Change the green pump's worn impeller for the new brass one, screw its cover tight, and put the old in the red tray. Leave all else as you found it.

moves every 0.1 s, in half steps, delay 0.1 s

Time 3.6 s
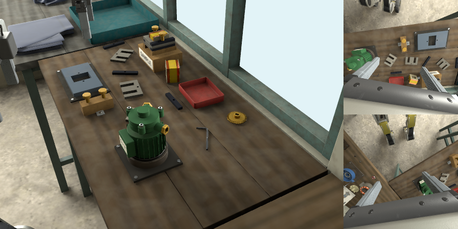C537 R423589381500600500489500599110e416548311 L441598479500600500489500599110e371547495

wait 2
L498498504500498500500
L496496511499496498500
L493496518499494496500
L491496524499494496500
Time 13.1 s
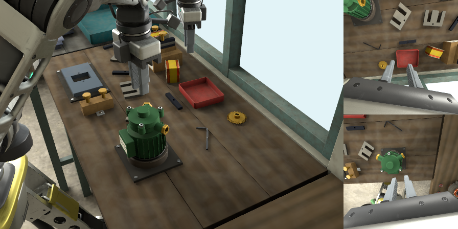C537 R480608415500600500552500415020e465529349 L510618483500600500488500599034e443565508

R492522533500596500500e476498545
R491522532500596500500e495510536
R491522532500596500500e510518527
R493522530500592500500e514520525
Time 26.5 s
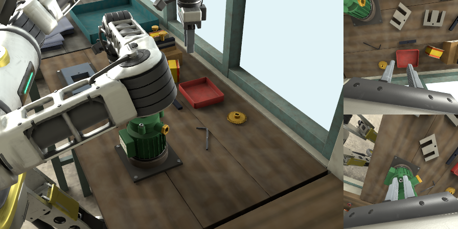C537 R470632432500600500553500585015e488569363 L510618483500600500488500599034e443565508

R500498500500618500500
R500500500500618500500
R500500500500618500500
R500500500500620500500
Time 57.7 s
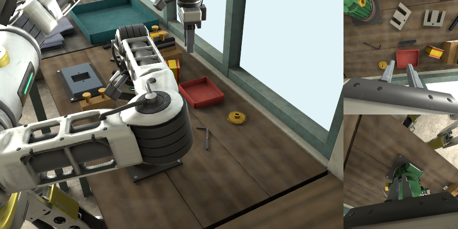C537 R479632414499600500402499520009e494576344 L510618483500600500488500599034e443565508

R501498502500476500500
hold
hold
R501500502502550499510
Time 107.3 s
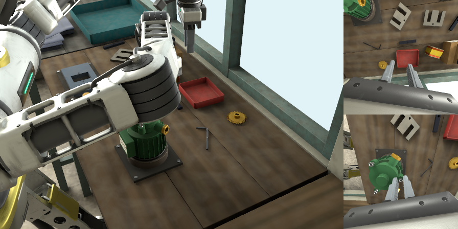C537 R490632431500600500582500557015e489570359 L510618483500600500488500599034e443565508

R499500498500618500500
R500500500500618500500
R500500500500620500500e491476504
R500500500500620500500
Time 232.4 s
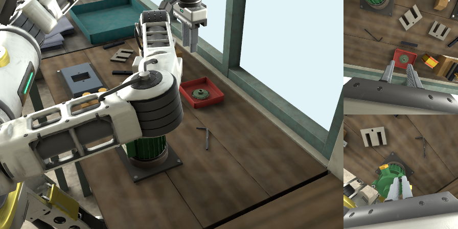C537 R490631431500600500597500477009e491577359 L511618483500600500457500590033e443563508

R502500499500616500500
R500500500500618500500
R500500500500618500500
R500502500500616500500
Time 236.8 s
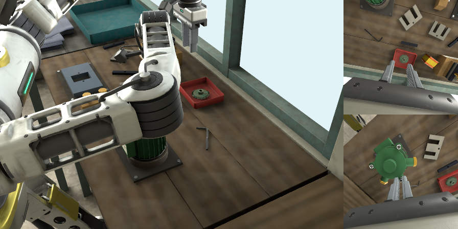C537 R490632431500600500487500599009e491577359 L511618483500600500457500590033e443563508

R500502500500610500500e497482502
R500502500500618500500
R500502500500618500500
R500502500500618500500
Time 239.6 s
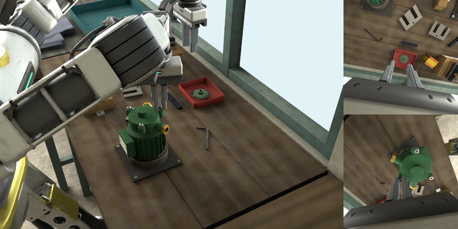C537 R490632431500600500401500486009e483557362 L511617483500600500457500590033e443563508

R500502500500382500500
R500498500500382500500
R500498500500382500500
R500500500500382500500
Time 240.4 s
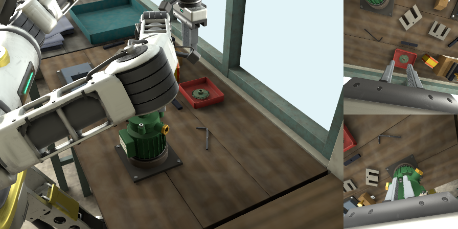C537 R490632431500600500531500405015e488567359 L511617483500600500457500590033e443563508

R500500500500382500500
R500500500500382500500
R500502500500382500500
R501500502500382500500
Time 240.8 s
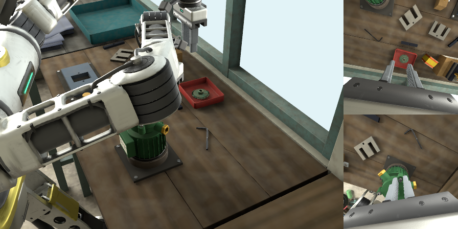C537 R490632431500600500593500464015e489571359 L511617483500600500457500590033e443563508

R500500500500382500500
R500500500500382500500
R500500500500382500500
R500500500500382500500
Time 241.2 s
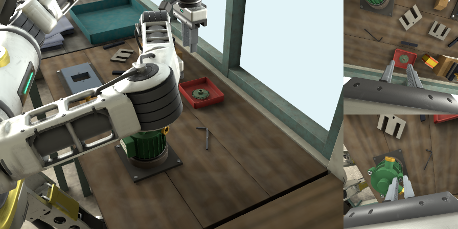C537 R490632431500600500587500549015e490574359 L511617483500600500457500590033e443563508

R498500501500382500500
R500500500500382500500
R500502500500382500500
R500500500500398500485
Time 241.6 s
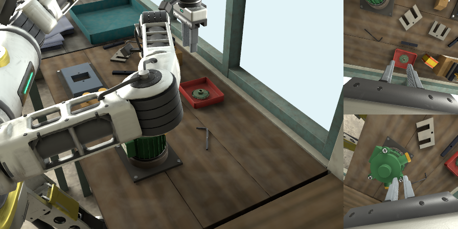C537 R490632431500600500518500598015e490576359 L511617483500600500457500590033e443563508

R500500500500480500500
R500500500500568500500e498490501
R500500500500610500500
R500502500500618500500
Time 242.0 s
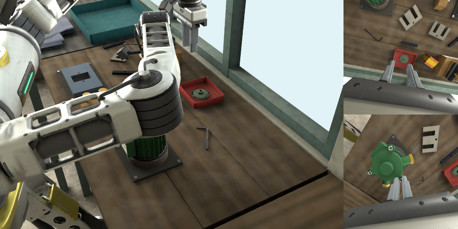C537 R490632431500600500522500598009e491576359 L511617483500600500457500590033e443563508

R500502500500618500500
R500502500500618500500
R500502500500618500500
R500502500500618500500e496482498
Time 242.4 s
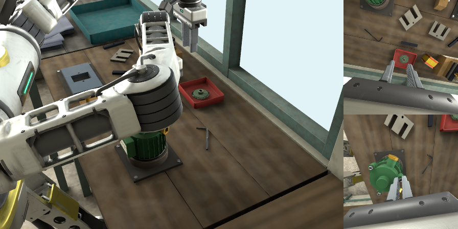C537 R490632431500600500589500545009e490574359 L511617483500600500457500590033e443563508

R500502500500618500500
R500502500500618500500
R500502500500618500500
R500502500500618500500
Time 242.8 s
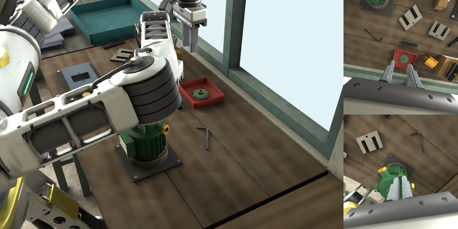C537 R490632431500600500592500460009e489571359 L511617483500600500457500590033e443563508

R500502500500618500500
R500502500500618500500
R502502499500618500500
R502502499498618501500
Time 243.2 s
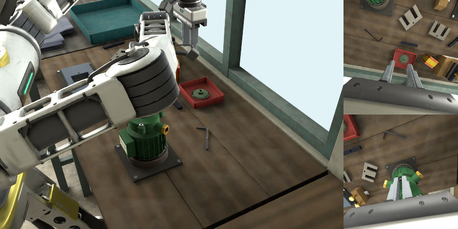C537 R489632431500600501527501404009e488567359 L511617483500600500457500590033e443563508

R502502499498618501500
R502502499499618498500
R502502499499618498500
R502502499498618501500e486472508
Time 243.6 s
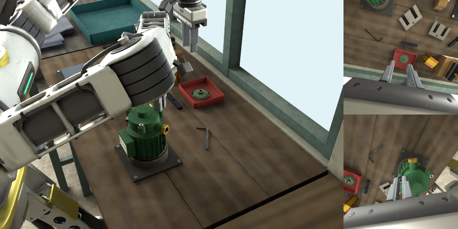C537 R489632431500600501443501418009e487563360 L511617483500600500457500590033e443563508

R502502499498618501500
R502502499499610498500
R502502499499568498500
R502502499500524500500
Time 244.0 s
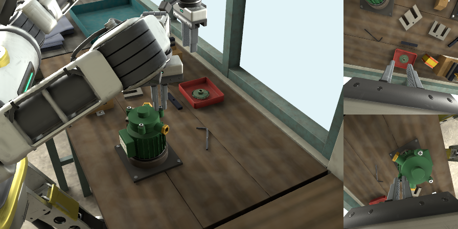C537 R490632431500600500401500485009e484558362 L511617483500600500457500590033e443563508

hold
hold
R500502497500450500510
R500502497500402500506
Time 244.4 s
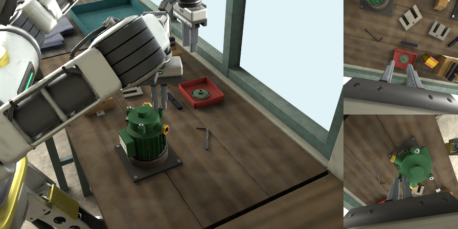C537 R490632431500600501401500486009e484557362 L511617483500600500457500590033e443563508

R500500500500382500500
R501498502499382498500
R500500503500382500500
R498500501500382500500
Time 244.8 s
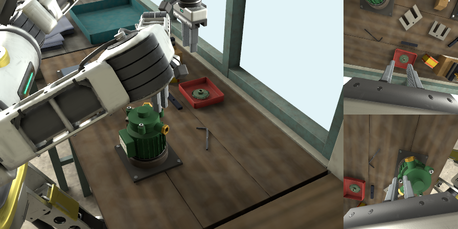C537 R490632431500600500447500415015e486562360 L511617483500600500457500590033e443563508

R500500500500382500500
R500500500500382500500
R500500500500382500500
R502500499500382500500
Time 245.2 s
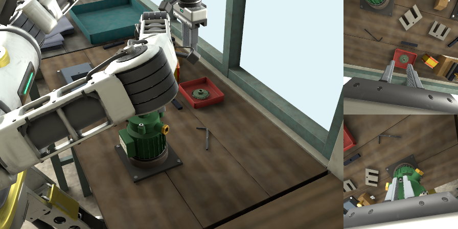C537 R490632431500600500531500405015e488567360 L511617483500600500457500590033e443563508

R500500500500382500500
R500500500502382499500
R500500500500382500500
R500500500500382500500
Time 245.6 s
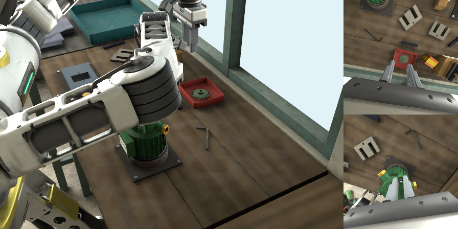C537 R490632431500600500593500464015e489571359 L511617483500600500457500590033e443563508

R498500501500382500500
R500500500500382500500
R500500500500382500500
R500502500500382500500
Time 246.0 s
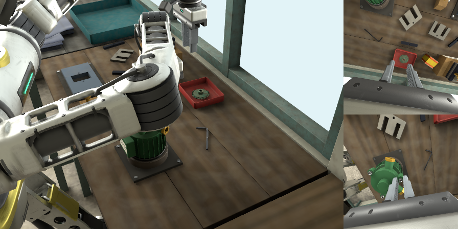C537 R490632431500600500587500549015e490574359 L511617483500600500457500590033e443563508

R500500500500382500500
R500500500500382500500
R500500500500382500500
R500500500500398500485
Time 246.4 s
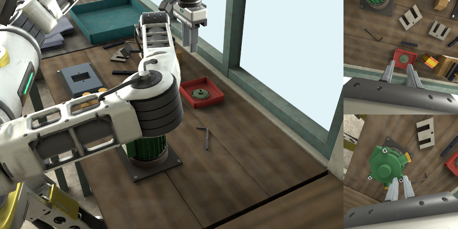C537 R490632431500600500518500598015e491576359 L511617483500600500457500590033e443563508

R500500500500480500500
R500502500498568501500
R500502500498610501500e497484502
R500502500500618500500
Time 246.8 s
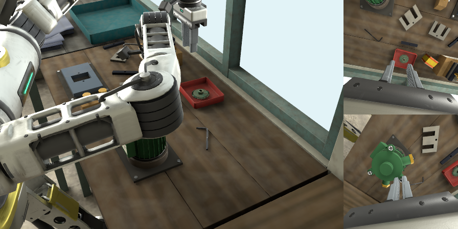C537 R490632431500600500522500598009e491577359 L511617483500600500457500590033e443563508

R500502500500618500500
R500502500500618500500
R500502500500618500500
R500502500500618500500
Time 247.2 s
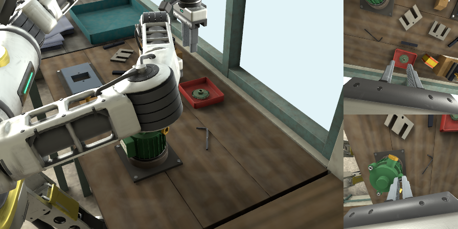C537 R490632431500600500589500545009e490574359 L511618483500600500457500590033e443563508

R500502500500618500500
R500502500500618500500
R500502500500618500500
R500502500498618501500
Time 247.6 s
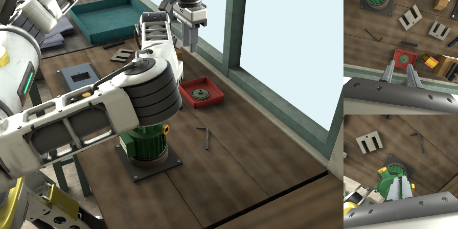C537 R490632431500600500592500460009e490571359 L511617483500600500457500590033e443563508

R500502500498618501500
R500502500500618500500
R502502499499618498500e492478503
R502502499500618500500
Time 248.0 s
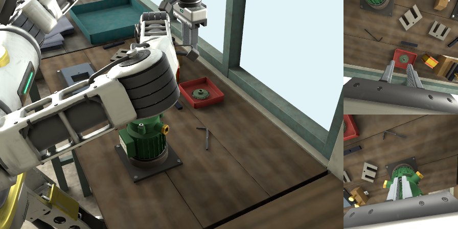C537 R489632431500600500527500404009e489568359 L511618483500600500457500590033e443563508

R502502499500618500500
R502502499500618500500
R502502499498618501500
R502502499498618501500
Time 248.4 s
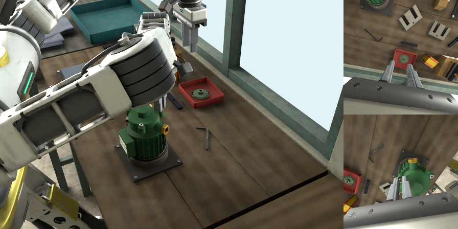C537 R489632431500600501443501418009e487564360 L511617483500600500457500590033e443563508

R502502499497618500500
R502502499499610498500e483468510
R502502499500570500500
R502502499500526500500
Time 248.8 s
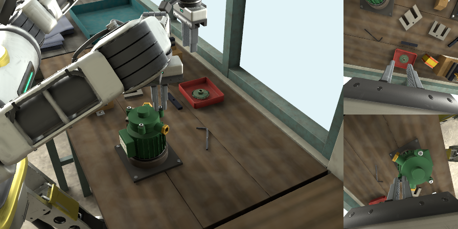C537 R490632431500600500401500485009e484558362 L511617483500600500457500590033e443563508

hold
hold
R502502499500450500510
R502502499500400500506
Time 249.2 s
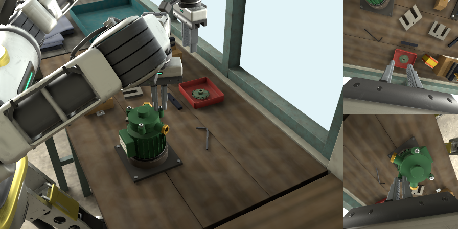C537 R490632431500600500401500486009e484557362 L511617483500600500457500590033e443563508

R500502500500382500500
R500500500499382498500
R500498500499382498500
R500498500500382500500
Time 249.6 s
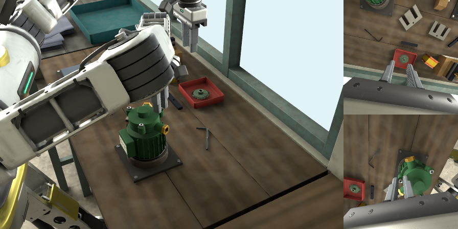C537 R490633431500600500446500416015e486562361 L511617483500600500457500590033e443563508

R500500500501382502500
R500500500500382500500
R500500500500382500500
R500500500500382500500
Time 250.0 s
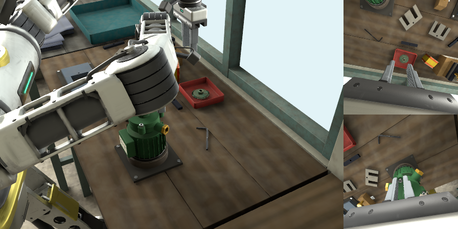C537 R490632431500600500531500405015e488567360 L511617483500600500457500590033e443563508

R500500500500382500500
R500500500502382499500
R500502500500382500500
R500500500500382500500
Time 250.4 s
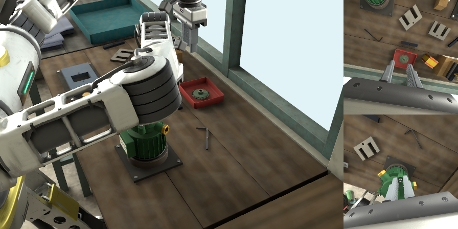C537 R490632431500600500593500464015e489571359 L511617483500600500457500590033e443563508

R498500501500382500500
R500500500500382500500
R500500500500382500500
R500500500500382500500
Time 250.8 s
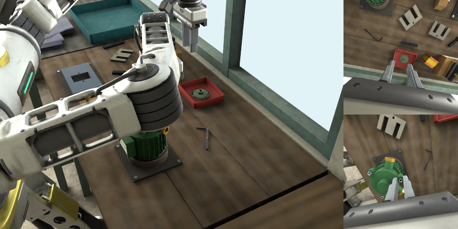C537 R490632431500600500587500549015e490574359 L511617483500600500457500590033e443563508

R500500500500382500500
R500500500500382500500
R500502500500382500500
R500500500500398500485
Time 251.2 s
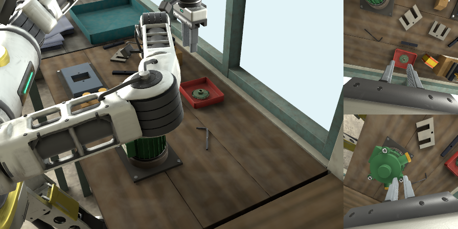C537 R490632431500600500518500598015e491576358 L511617483500600500457500590033e443563508

R500500500500478500500
R500500500500566500500
R500502500498610501500
R500502500498618501500e495480504
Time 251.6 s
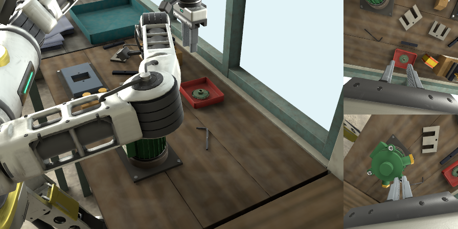C537 R490632431500600500521499598008e491577358 L511618483500600500457500590033e443563508

R500502500500620500500
R500502500500620500500
R500502500500618500500
R500502500500618500500
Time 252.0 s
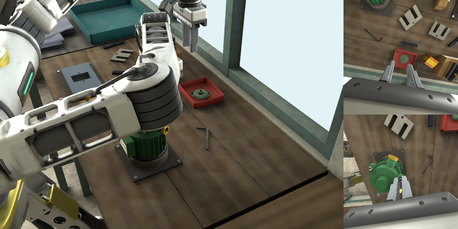C537 R490632431500600500589500545008e490573359 L511617483500600500457500590033e443563508

R500502500500618500500
R500502500500618500500
R500502500500618500500
R500502500498618501500
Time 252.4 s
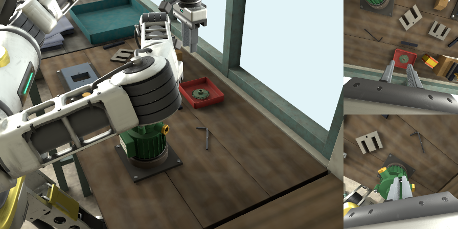C537 R490632431500600500591500460008e489571359 L511617483500600500457500590033e443563508

R500502500498618501500
R502502499500618500500
R502502499500618500500
R502502499500618500500
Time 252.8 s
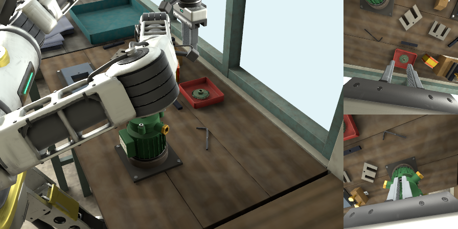C537 R489633431500600501527501404008e488567359 L511617483500600500457500590033e443563508

R502502499498618501500
R502502499498618501500
R502502499499618498500
R502502499499618498500
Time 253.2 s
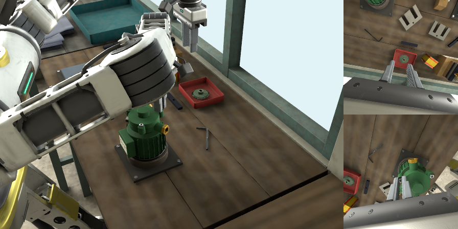C537 R489633431499600501443500418008e487564360 L511617483500600500457500590033e443563508

R502502499498618501500
R502502499498610501500e483472510
R502502499500568500500
R502502499499526498500
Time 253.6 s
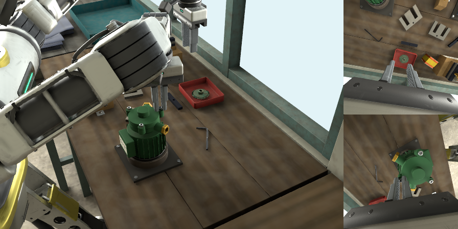C537 R490633431500600500401500485008e484558362 L511618483500600500457500590033e443563508

hold
hold
R502502499500450500510
R502502499500400500507
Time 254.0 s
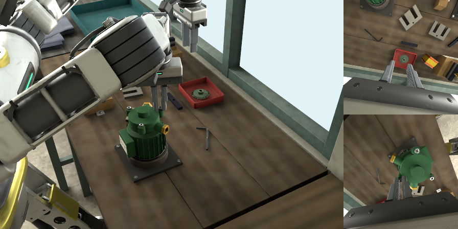C537 R490633431500600500401500487008e483557362 L511617483500600500457500590033e443563508

R500500500500380500500
R500498500500380500500
R500500500500382500500
R500500500500382500500
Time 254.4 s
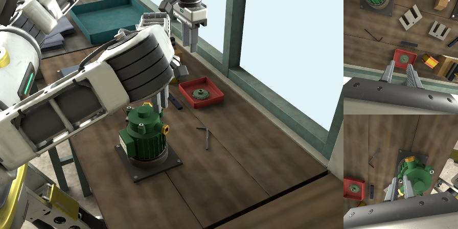C537 R490633431500600500447500415015e486562361 L511617483500600500457500590033e443563508

R500500500500382500500
R500500500500382500500
R500500500500382500500
R500500500502382499500
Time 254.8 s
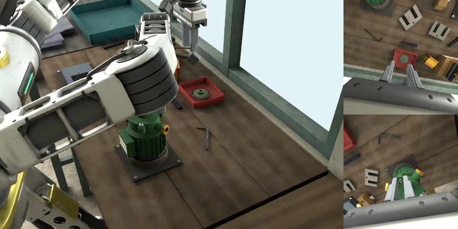C537 R490633431500600500532500405015e488567360 L511617483500600500457500590033e443563508

R500500500500382500500
R500500500500382500500
R498500501500382500500
R500500500500382500500
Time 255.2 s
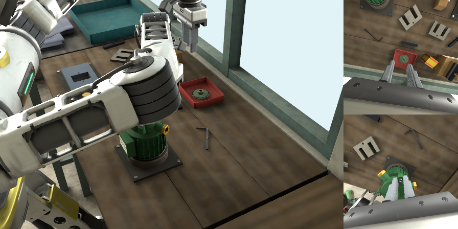C537 R490633431500600500593500464015e489571359 L511618483500600500457500590033e443563508

R500500500500382500500
R500500500500382500500
R500500500500382500500
R500500500500382500500
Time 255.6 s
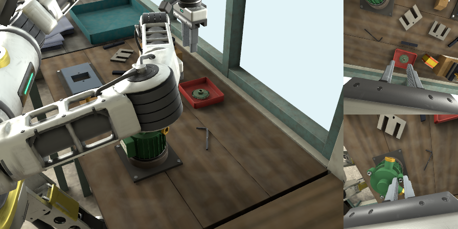C537 R490632431500600500587500549015e490574359 L511618483500600500457500590033e443563508

R500500500500382500500
R500500500500382500500
R500500500500382500500
R500500500500398500485
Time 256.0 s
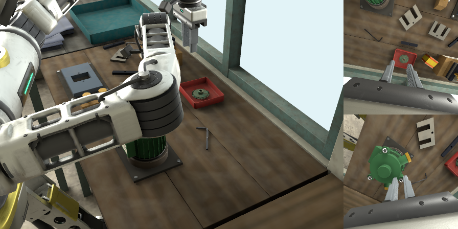C537 R490633431500600500517500598015e491577359 L511617483500600500457500590033e443563508

R500500500500480500500
R500500500500568500500e498488501
R500500500498610501500
R500500500498618501500
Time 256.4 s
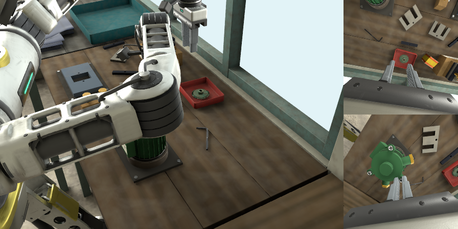C537 R490633431500600500521500598009e491577359 L511617483500600500457500590033e443563508

R500500500500618500500
R500500500500618500500
R500500500500618500500
R500500500500618500500
